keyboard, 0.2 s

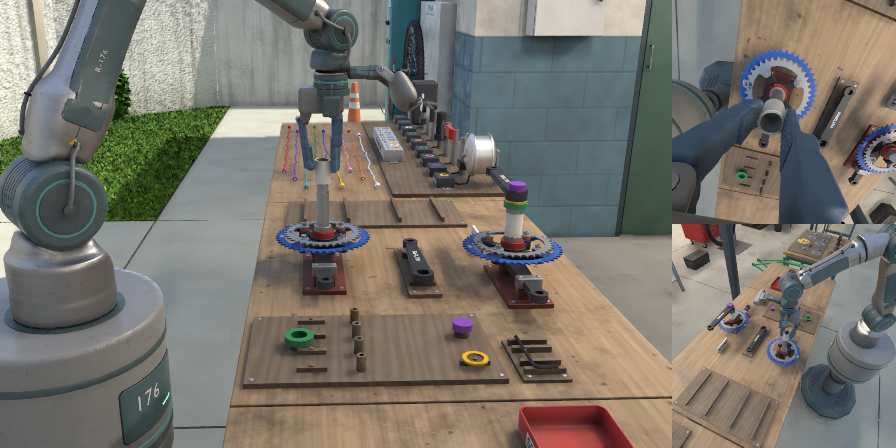R -10 315 1303, 0 100 0, 100 0 4, 29. Base. Camera 513, 0 32 95, 100 0 0

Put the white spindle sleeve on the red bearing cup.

> f3 x5
